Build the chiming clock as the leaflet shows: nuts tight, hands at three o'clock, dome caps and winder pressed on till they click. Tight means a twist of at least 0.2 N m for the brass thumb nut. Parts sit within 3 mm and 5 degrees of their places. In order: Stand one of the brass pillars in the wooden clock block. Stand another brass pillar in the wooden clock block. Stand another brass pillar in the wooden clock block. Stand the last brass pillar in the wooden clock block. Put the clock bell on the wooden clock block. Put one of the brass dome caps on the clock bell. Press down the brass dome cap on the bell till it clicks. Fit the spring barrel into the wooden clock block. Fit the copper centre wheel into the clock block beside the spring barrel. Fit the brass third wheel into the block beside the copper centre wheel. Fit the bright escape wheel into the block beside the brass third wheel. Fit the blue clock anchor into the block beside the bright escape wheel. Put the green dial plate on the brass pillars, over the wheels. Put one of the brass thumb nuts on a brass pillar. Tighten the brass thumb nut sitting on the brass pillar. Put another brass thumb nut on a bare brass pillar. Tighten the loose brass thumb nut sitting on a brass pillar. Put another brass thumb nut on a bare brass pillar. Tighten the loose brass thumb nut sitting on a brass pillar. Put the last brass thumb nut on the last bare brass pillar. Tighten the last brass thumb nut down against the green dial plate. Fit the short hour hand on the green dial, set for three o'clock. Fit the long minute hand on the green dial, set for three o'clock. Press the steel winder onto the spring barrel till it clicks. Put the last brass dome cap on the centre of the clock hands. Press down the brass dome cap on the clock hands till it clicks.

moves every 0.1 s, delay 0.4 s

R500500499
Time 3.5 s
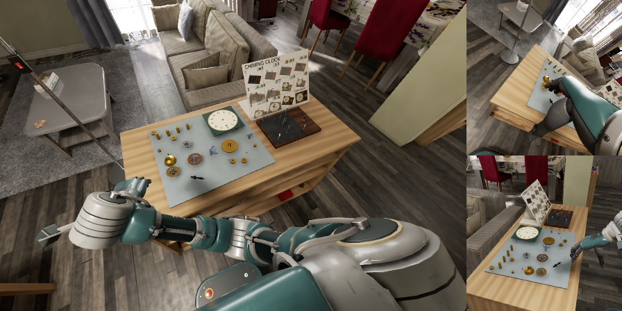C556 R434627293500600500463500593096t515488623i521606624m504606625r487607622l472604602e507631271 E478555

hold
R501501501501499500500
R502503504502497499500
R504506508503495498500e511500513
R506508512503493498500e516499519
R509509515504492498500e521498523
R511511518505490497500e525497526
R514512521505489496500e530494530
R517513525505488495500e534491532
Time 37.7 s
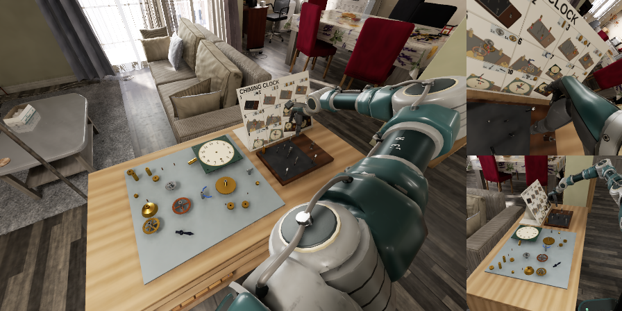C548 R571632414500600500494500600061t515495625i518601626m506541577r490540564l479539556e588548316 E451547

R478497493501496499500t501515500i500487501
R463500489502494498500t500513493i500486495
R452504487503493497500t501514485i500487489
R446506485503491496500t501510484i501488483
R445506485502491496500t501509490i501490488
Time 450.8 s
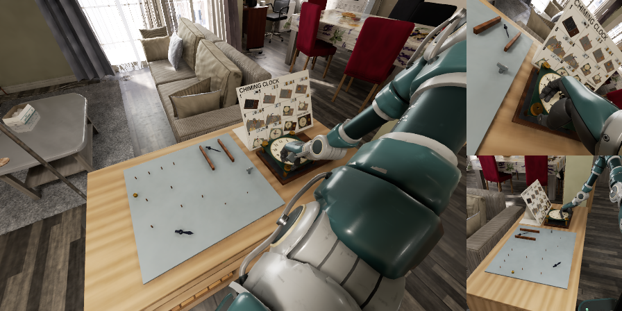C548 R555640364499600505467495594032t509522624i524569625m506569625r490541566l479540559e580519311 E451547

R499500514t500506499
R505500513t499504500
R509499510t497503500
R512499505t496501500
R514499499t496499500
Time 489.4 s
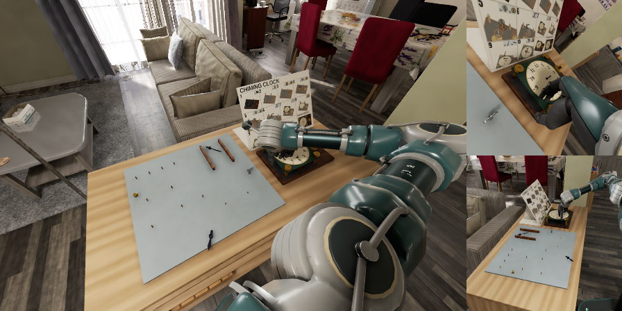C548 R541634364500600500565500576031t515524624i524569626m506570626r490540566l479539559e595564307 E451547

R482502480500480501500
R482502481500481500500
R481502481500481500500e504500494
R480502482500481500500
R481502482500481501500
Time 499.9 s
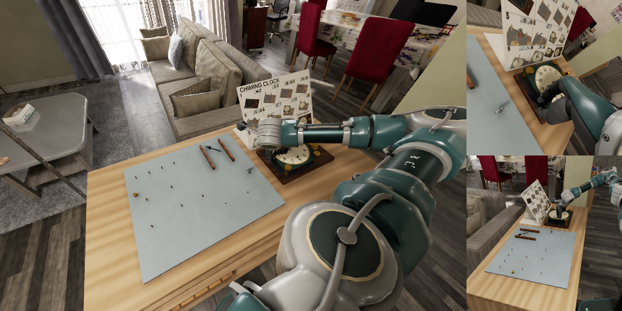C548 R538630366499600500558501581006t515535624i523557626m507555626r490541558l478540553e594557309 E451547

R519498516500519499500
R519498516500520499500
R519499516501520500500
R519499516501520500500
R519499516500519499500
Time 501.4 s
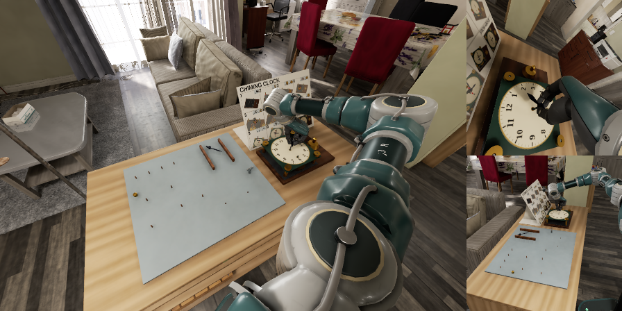C548 R563632387500600500600500505006t515535624i523557626m507555626r490541558l478540553e583559321 E451547

Rt500505499i499497499m500498499r500500501l501499501
Rt499505498r500499502
hold
Rl500500501
R500499498500500501500
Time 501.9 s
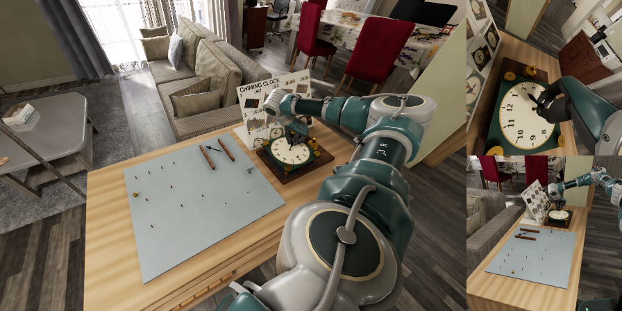C548 R563632388500600500600500505005t516535625i524556626m506555625r490542558l478541553e583559321 E451547

R501500498502500502500
R501500497506500504500
R501501496509500506500
R501501495510500508500
R501501496509500507500
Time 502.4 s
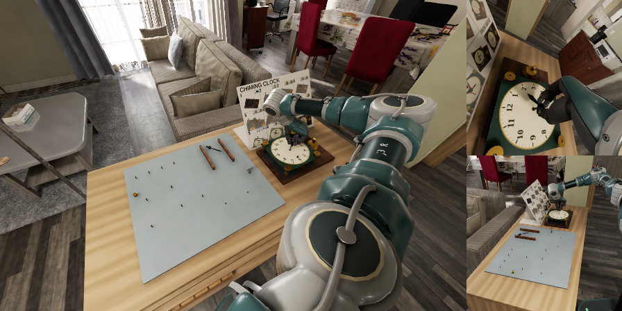C548 R563632388500600500600500505005t516535624i524556626m506555625r490541560l479540554e583559321 E451547

R501500497507500505500
R500500498
hold
hold
hold
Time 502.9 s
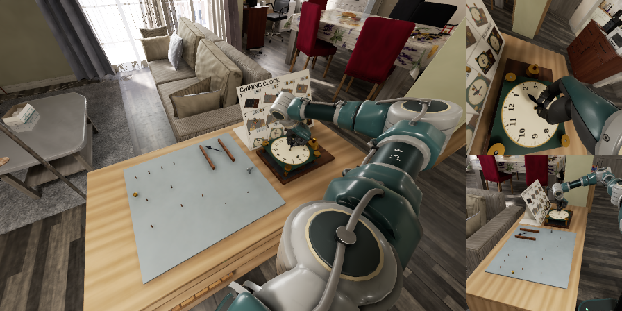C548 R563633387491599512599508506005t516535624i524556626m506555625r490541560l478540554e589558315 E451547

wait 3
R499500499502500498500
R498500499503500496500
hold
hold
R500503498
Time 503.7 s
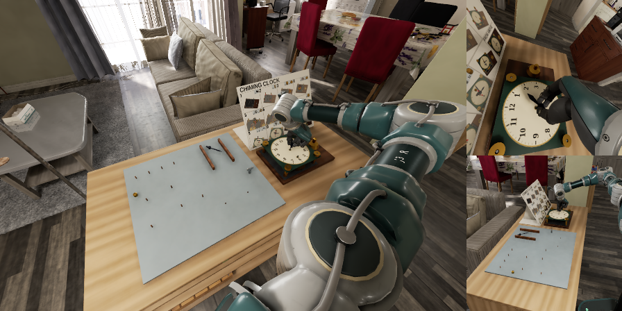C548 R563633387488598517599511506005t516535624i524556626m506555625r490541560l478540554e590557314 E451547

R500506498
R500505499
R500502499
hold
Rt499507498l500500499
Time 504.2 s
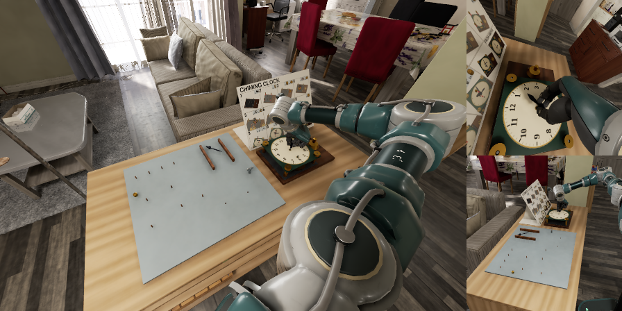C548 R563634387492598519600507506005t516535624i524556626m506555625r490541560l478540554e590557314 E451547

Rr500501499
Ri499497498
hold
Ri499497499r499500499
hold
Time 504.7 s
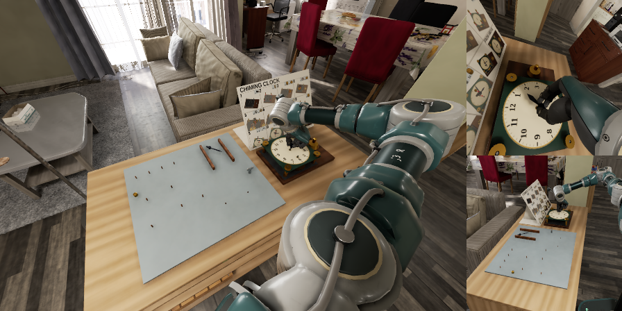C548 R563634387492598519600507507005t516535624i524556626m506555625r490541560l478540554e590558315 E451547

hold
R500497499
R500493499
R500493499
hold
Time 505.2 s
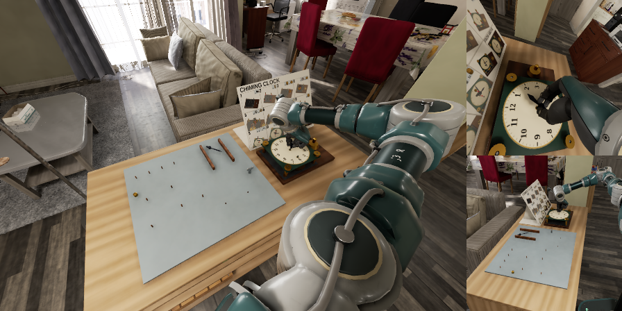C548 R563634387492598519600507507005t515535624i524556625m506555625r490542558l478540553e590558315 E451547

hold
hold
hold
hold
hold
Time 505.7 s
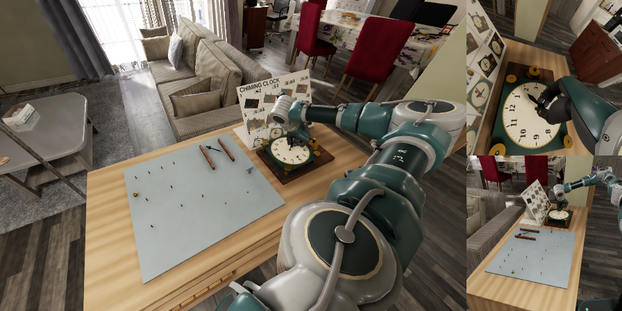C548 R563633387492598519600507506005t515535624i524556626m506555625r490542558l478540553e590557314 E451547

R500501499
R500503499500500501500
R500505499
R500506499
R499504499
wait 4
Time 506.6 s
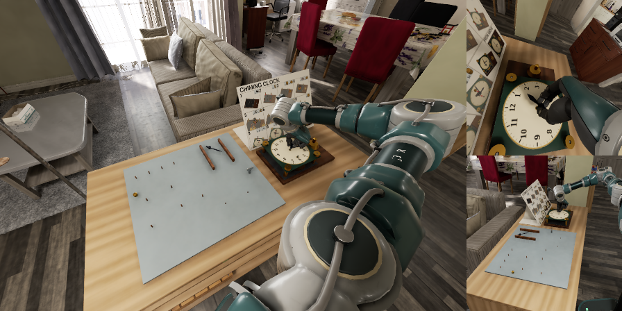C548 R563635387491598519599508506005t515535624i524556626m506556626r490542558l478540553e590557314 E451547

hold
hold
R499499500
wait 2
Rt501506499m500496499l501501499
R499502499
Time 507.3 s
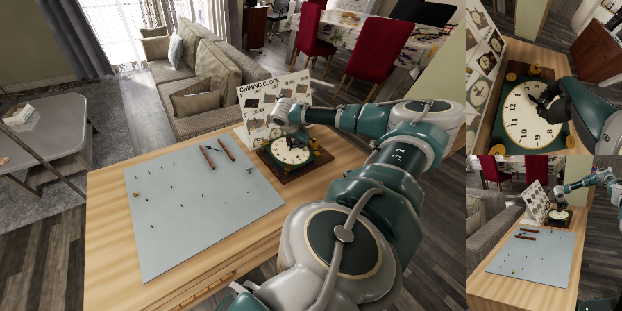C548 R563635387491598519599508506005t515536624i524557626m506556626r490542558l478540553e589557315 E451547

R499507499
R499510499
R499511499t501504499i500497499m500497498l500500501
R499508499r500500501l500499501
R499505499t500505498
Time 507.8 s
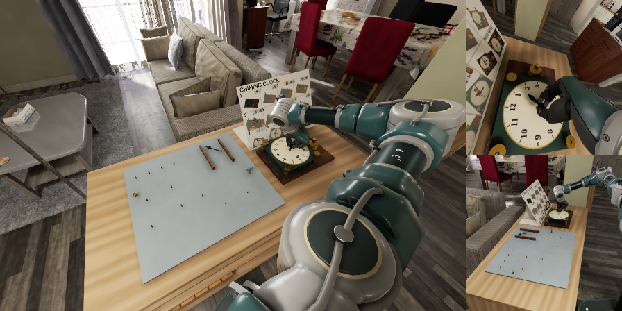C548 R563636387491598519599508506005t515536625i524557626m506556626r490542558l479541553e589557315 E451547

hold
hold
Rt500506499i499496499m500496499
Rt500503499i499498499m500498499
Rt501500500i500500499m500500499
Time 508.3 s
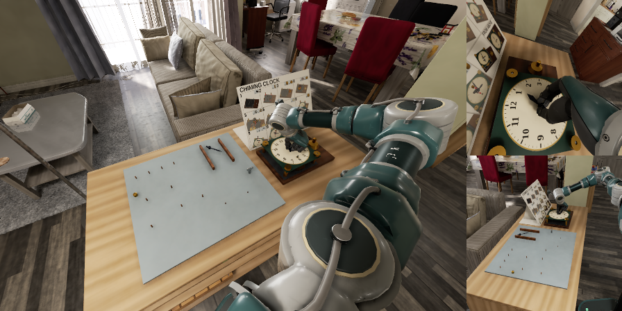C548 R563640387491598519599508506006t515536625i524556626m506556625r490542559l478540554e588558316 E451547

Rt500499500i500501500m500501500
Rt500498500i500502500m500502500
Rt500498500i500502500m500502500
R500499499t500497500i500503500m500503500
Rt500495500i500507500m500507500r500500502l500500502
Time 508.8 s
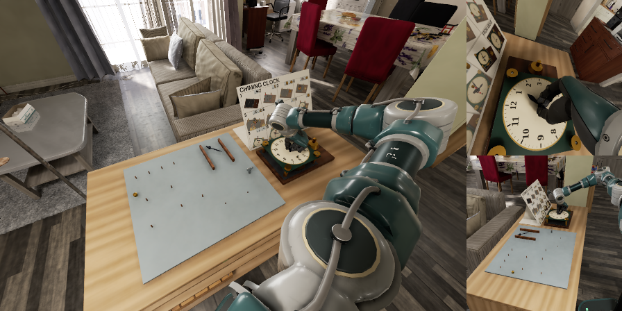C548 R563640387491598519599508506007t515535625i524557625m506557625r490542559l478540554e588558316 E451547

Rt500497500i500505500m500507500r500499505
Rt500498500m500503500
Rr500498503l501500502
Rr500500502
Ri499500500r500500502
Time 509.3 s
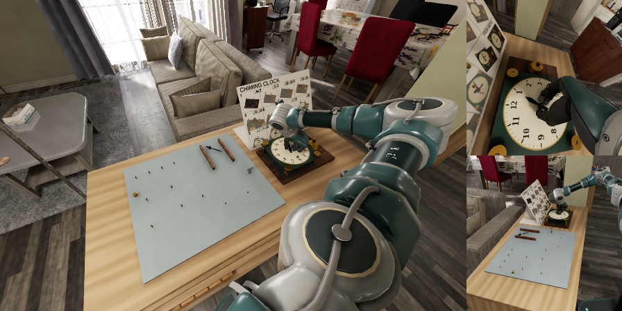C548 R563640387491598519599508507018t515530625i524563625m506563625r490542560l478540555e588558316 E451547

Rl500500502
hold
hold
Rl501499501
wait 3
R501489499
R500479499t500503500i500497500m500497500
R499474499t500503499i500499499m500498499
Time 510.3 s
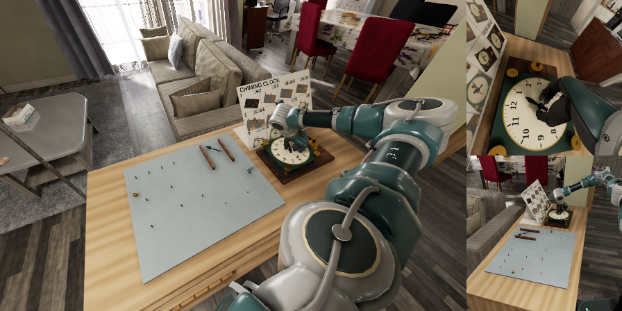C548 R563640387491598519599508506020t515529625i523565625m506565625r490540566l479539559e588558316 E451547

R498477500500498500500t500507498i500497499m500497499r500500498l500500498
R499485502501492499500t500501500i501500500m500499500r501500500l500500501
R499493502501486497500t500503499i500498500m500498499r500500499l501500500e507502493
R499498501501482497500t500503499r500500497l500501498
R498498501502481497500t500504499l501500497
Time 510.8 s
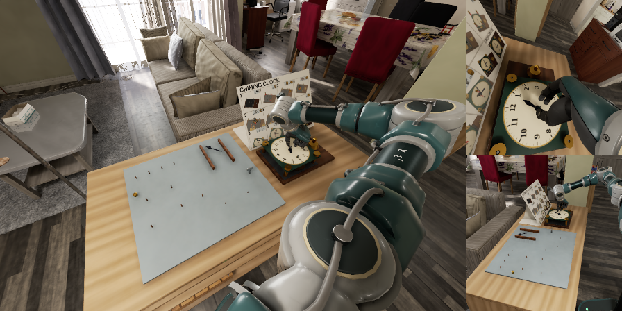C548 R563632387491598519599508507015t515532624i523563625m506562625r490540566l479539559e590557314 E451547

R499499502502481497500i500499500m500499500r500500497l500500497
R498499502502481497500r500500497l500500498
R498500503502481497500t500496502i500500501m500501502r500500504l500500503
R497499503502480497500t500498501i500501500m500501501
R498500503502480497500t500503499i500498499m500498499r500501501l500500501
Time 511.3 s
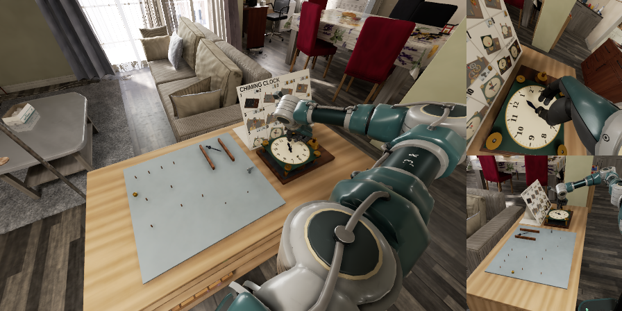C548 R562629389490598518594503533008t515537623i523561625m506560624r490540562l479540557e593557310 E451547

R498499502502481497500t500498500i500499500m500499500r500500501l500500501
R498499502502481497500i500500501m500500501
R498499503502481497500m500501501
R498500503501481497500e505500492
R498500503501481497500
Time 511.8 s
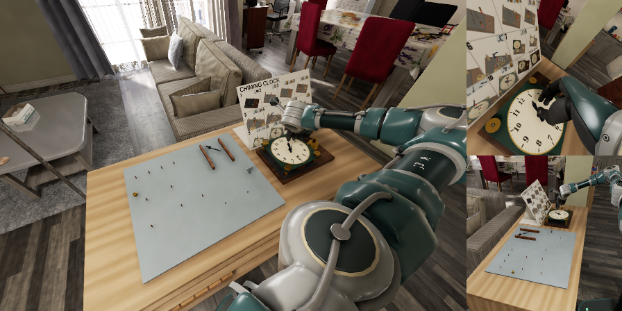C548 R561629391489598518577497563007t515537623i523560624m506559624r490541564l479539558e596555306 E451547

R497499503502481497500
R498499502502481497500
R498499502502481497500
R498500503502481497500
R498500503502480497500
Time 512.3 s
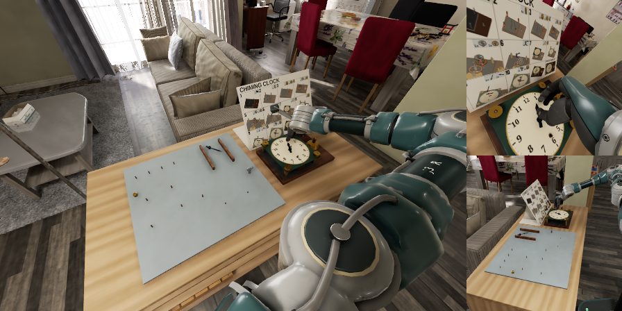C548 R560629393489598516552491585012t515533624i523560626m506560625r490540566l479539559e599554301 E451547

R498499503502480497500
R498499502501481497500
R497500502501481497500
R497500503501481498500
R497500503502481498500
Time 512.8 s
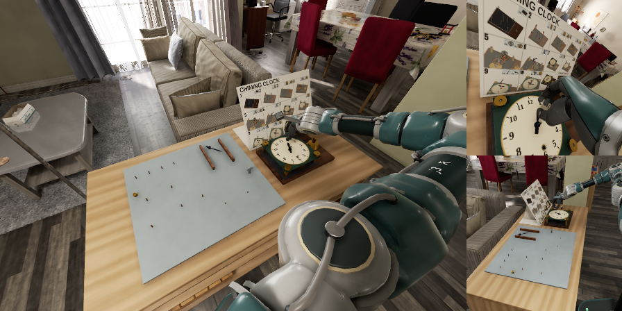C548 R560629394490598516519486597012t515533624i523560626m506560625r490540566l479539559e600551298 E451547

R498500502502485498500
R499500500501489498500
R498501498500491499500e490486511
R497501498500491499500
R500499501501493498500e492492509
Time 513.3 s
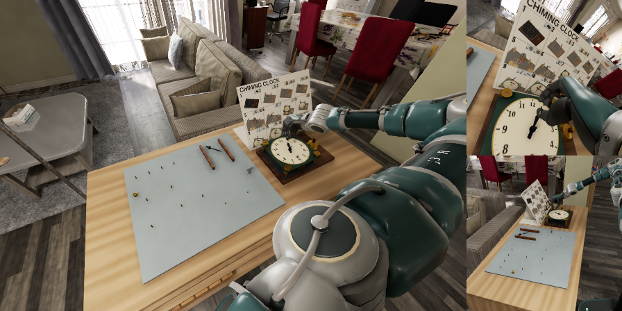C548 R559629396490598515488484598012t515533624i523560626m506560625r490540566l479539559e598545300 E451547

R501499502502493498500
R497500500501492499500
R494501498500491499500
R495500498500491498500
R496500499501489498500
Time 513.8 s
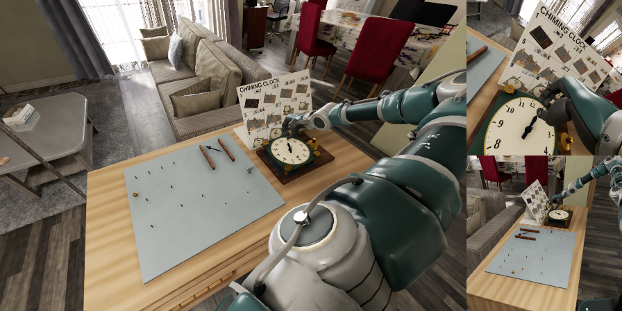C548 R559629397491598515470483594012t515533624i523560626m506560625r490540566l479539559e594537305 E451547

R497500500501486498500
R497503501501488499500
R497508502501493499500
R497513501501497499500
R498516500
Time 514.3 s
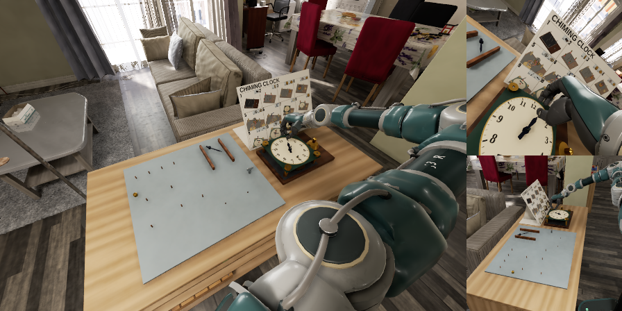C548 R558630397491599514457483589012t515533624i523560626m506560625r490540566l479539559e599549301 E451547

R500516499
R501515499
R503510500
R506504500
R508500499
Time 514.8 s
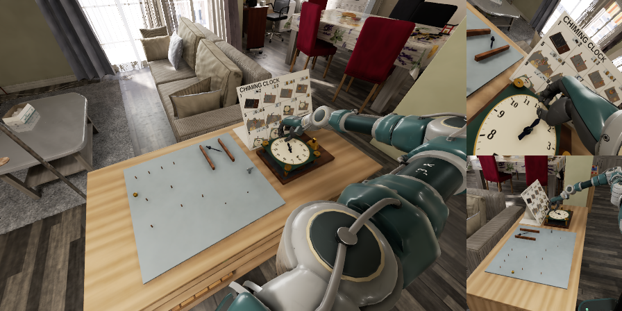C548 R558636398491598515446483582012t515533624i523560626m506560625r490540566l479539559e599557302 E451547

R509499499
R509499499
R508498499
R508498497
R508499496
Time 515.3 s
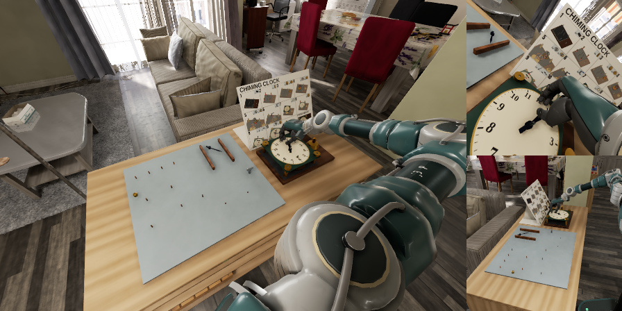C548 R560640399491598515446483582012t515533624i523560626m506560625r490540566l479539559e598560302 E451547

R508499495
R508499494
R505499495
hold
hold
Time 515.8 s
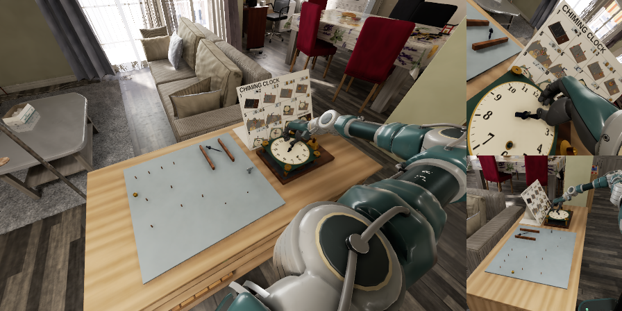C548 R565640398491598515446483583012t515533624i523560626m506560625r490540566l479539559e599562300 E451547

hold
hold
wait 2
R500499498
R501499498
hold
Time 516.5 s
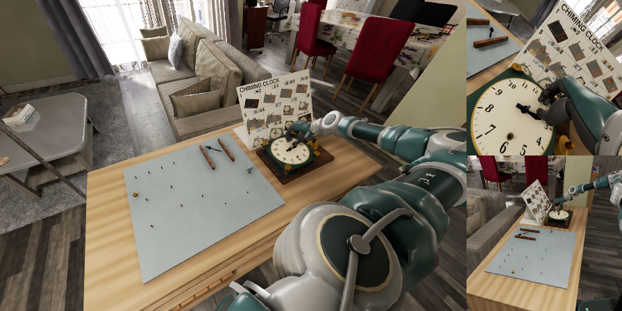C548 R567640397491598515446483583012t515533624i523560626m506560625r490540566l479539559e600563298 E451547

hold
hold
hold
hold
hold
hold
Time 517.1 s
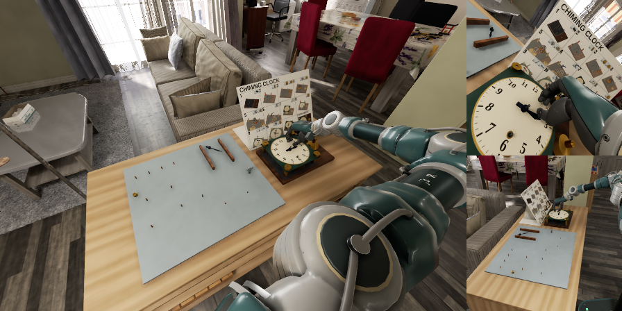C548 R567640397491598515446483583012t515533624i523560626m506560625r490540566l479539559e601563298 E451547

hold
hold
R498499499
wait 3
R498494500
R497488502t500497501i500503500m500503500
R494479502500501500500t500491501i500509500m500509500
R489474501499503500500t500491500i500509500m500509500
R479479500498507500500e496480507
R469489502497510500500e491480515
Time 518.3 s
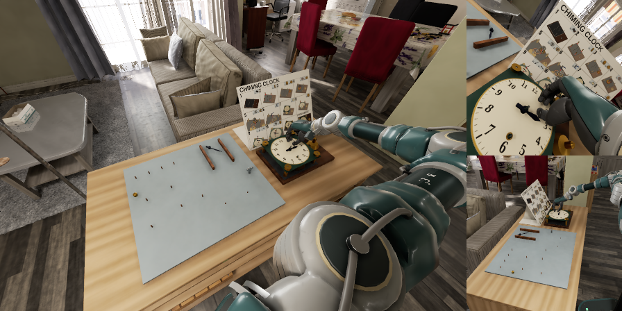C548 R567639397491598515446483583012t515533624i523560626m506560625r490540566l479539559e600562298 E451547

R464496503498512500500e487478520
R463498503498512500500
R464498501498511501500
R464498501498511501500
R460498503497513501500
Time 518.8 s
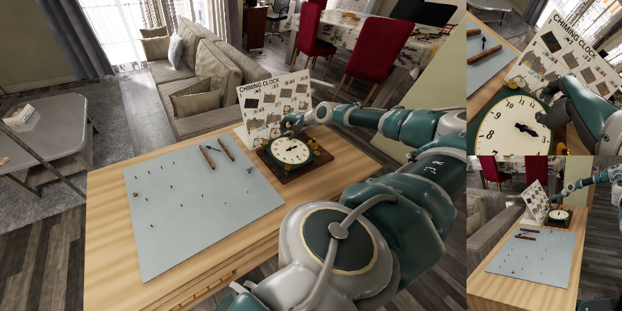C548 R558630399492599513455485588030t515524624i523570626m506570625r490540566l479539559e599553300 E451547

R451498504497516500500
R443498505497519500500
R440498506497520499500
R440498506497520499500
R441499505497519499500
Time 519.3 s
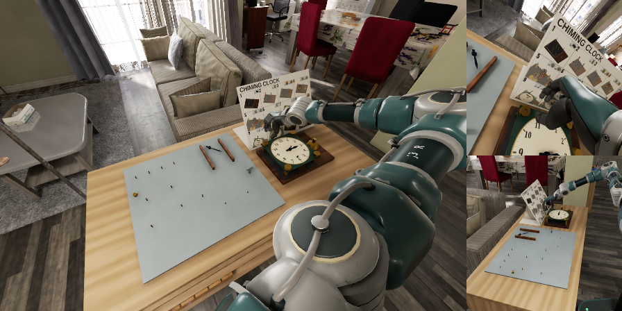C548 R539629400493599509474489596031t515524624i523570626m506570625r490540566l479539559e593549309 E451547

R442501504498519499500
R443505504498519499500
R444511504498519499500
R445517503497518499500e435519525
R447522503498517498500e433518519
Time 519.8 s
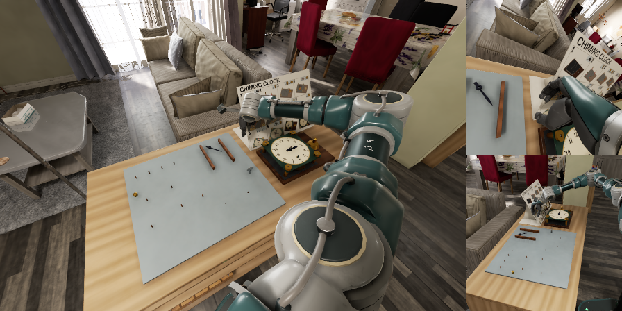C548 R512629403496600506505495600031t515524624i523570626m506570625r490540566l479539559e577560326 E451547

R450524503498516498500e432518513
R460525502499513499500
R474524501500509499500
R489518500
R497509499500501500500
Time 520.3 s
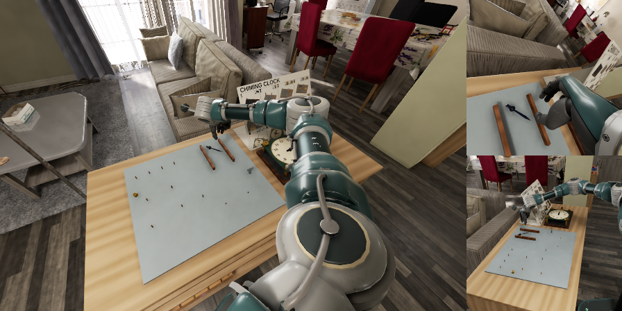C548 R481637406499600501539499592031t515524624i523570626m506570625r490540566l479539559e546570340 E451547

hold
R500499498
hold
hold
hold
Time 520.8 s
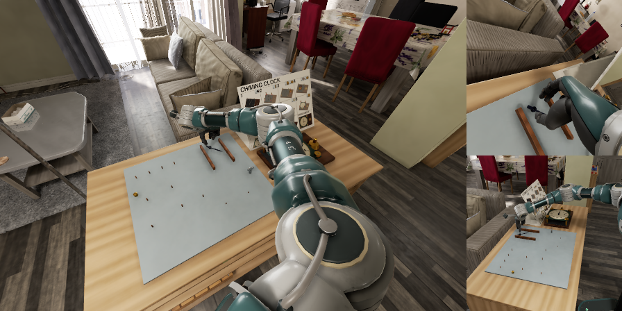C548 R472646406500600500549500587031t515524624i523570626m506570625r490540566l479539559e529576342 E451547

hold
hold
hold
R501499499
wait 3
R501506498500501500500t500505500i500495500m500495500
R501514498t500504499i500497499m500498499
R500518498t500501500i500498500m500498500
R500517499t500500501i500499500m500499500
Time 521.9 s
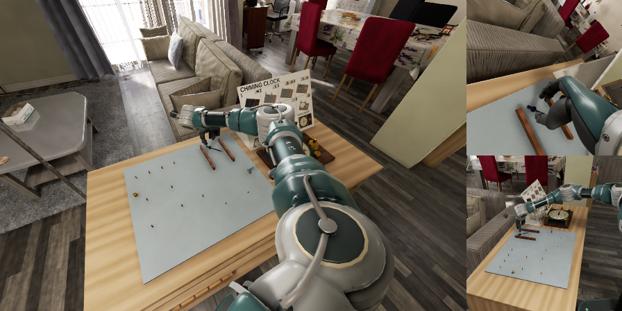C548 R472646407500600500549500587031t515524624i523570626m506570625r490540566l479539559e529576342 E451547

R501515499t500504500i500497500m500497500r500500499l500500499
R501512499t500502500i500498500m500498500r500500501l501500500
R500507498t500504499i500497499m500498499r499500500
Rt500499500i500501500m500500501r500500501l500500501
hold
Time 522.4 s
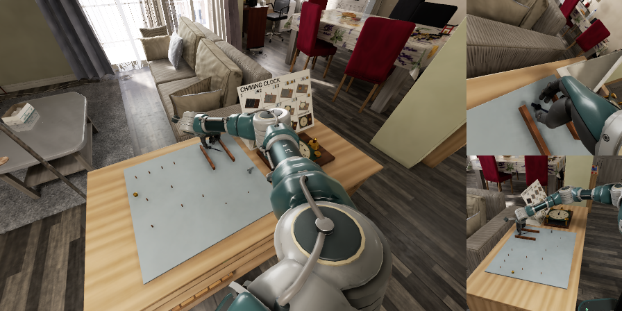C548 R472654406500600499550500587024t515527624i523566625m506566625r490540566l479539559e527579341 E451547

hold
Rm500501500
R500499499t500501501i500499501m500497500
Rt500503501i500496501m500495500
Rt500504500i500495500m500495500
Rt500506500i500493500m500495500
Rt500506500i500493500m500495500
Rt500505500i500493500m500495500
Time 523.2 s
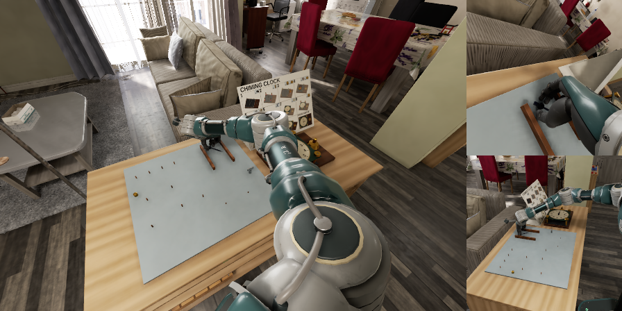C548 R472656407500600500550500587019t515529624i523564625m506564625r490540566l478539560e526581341 E451547

Rt500500499i500492499m500500499
Rt500506498i499496498m500497498r500500499l501500499
Rt501510497m500497498r500500497l501500497
hold
Rm500496499r500500497l500500497
